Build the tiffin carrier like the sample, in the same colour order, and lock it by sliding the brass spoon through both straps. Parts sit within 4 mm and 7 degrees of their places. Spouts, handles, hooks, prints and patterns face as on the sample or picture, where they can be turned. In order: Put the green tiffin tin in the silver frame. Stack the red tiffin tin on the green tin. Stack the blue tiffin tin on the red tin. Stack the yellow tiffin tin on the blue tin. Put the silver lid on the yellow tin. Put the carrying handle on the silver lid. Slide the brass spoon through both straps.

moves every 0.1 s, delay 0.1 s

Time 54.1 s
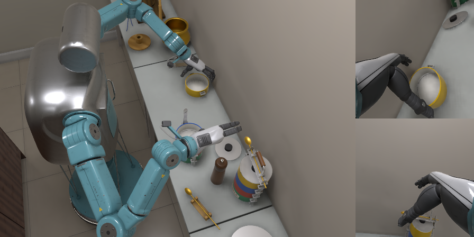C557 R535719383544567560585448496096t515488623i521606624m504606625e454746312 L526793502507600499403507525096t515527614i521379614m504378616e448731558

hold
hold
L500505499
L500511498500499500500
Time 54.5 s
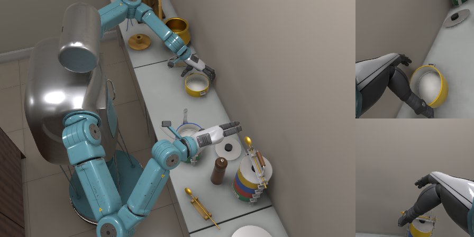C557 R535719382544567560585448496096t515488623i521606624m504606625e454746312 L526794503507600498403508524096t515527614i521379614m504378616e447732559

L500517498
L500519498500499500500
L499516499
L499512500
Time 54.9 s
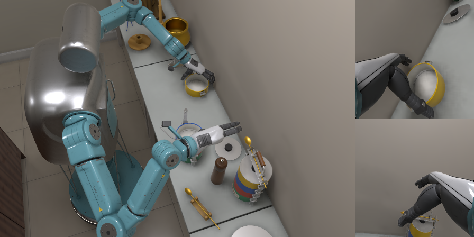C557 R535719382544567560585448496096t515488623i521606624m504606625e454746312 L526800502507600499403507523096t515527614i521379614m504378616e448735557

L500506500
hold
hold
L500500500t500497502i500502502m500503502
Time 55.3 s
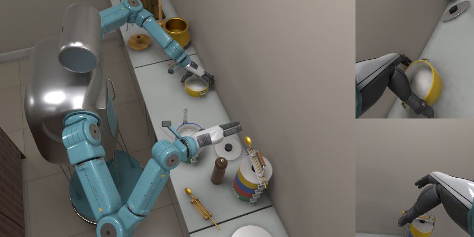C557 R535719382544567560585448496096t515488623i521606624m504606625e454746312 L526803502507600498403508522096t515527614i521379614m504378616e448737557

Lt500495503i500504503m500506504
Li500504503
Li500505504m500505504
Li500505503m500505503
Lt500499501i500506504m500505503
